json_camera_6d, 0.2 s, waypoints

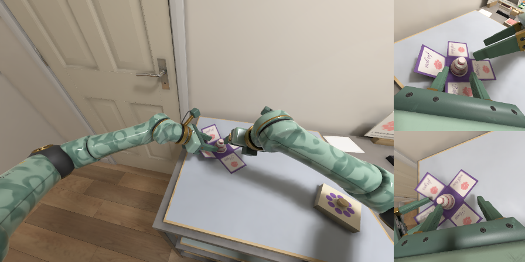R 151 48 487, -8 22 97, 97 23 3, 82. L 57 48 519, 77 26 58, 31 64 -70, 50. Base. Camera 447, 0 -74 -67
{"right": {"position": [0.151, 0.048, 0.487], "rotation": [0.214, -0.948, 0.233, 0.973, 0.228, 0.031], "gripper": 0.082}, "left": {"position": [0.057, 0.048, 0.519], "rotation": [0.558, -0.723, -0.408, 0.313, 0.638, -0.703], "gripper": 0.050}, "base": [0.000, 0.000, 0.000]}

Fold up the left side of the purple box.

{"right": {"position": [0.158, 0.036, 0.497], "rotation": [0.330, -0.898, 0.291, 0.944, 0.323, -0.075], "gripper": 0.082}, "left": {"position": [0.057, 0.048, 0.520], "rotation": [0.558, -0.723, -0.407, 0.313, 0.638, -0.704], "gripper": 0.046}, "base": [0.000, 0.000, 0.000]}
